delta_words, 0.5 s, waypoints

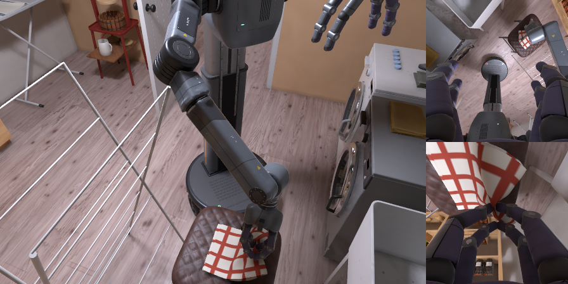R 134 907 423, -11 94 -33, 94 0 -34, 0, tips 22 -13 176, 22 6 176, -22 6 177, -22 -6 177. L 332 317 683, 0 100 0, -91 0 -42, 151, tips 22 88 176, 22 -88 176, -22 -88 176, -22 88 176. Camera 1849, 0 71 71, 100 0 0

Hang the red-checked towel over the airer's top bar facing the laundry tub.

R left 62 up 187 away 1 tipaway 5 tipright 1t500525488i500465478m500462476r500538476 L right 1
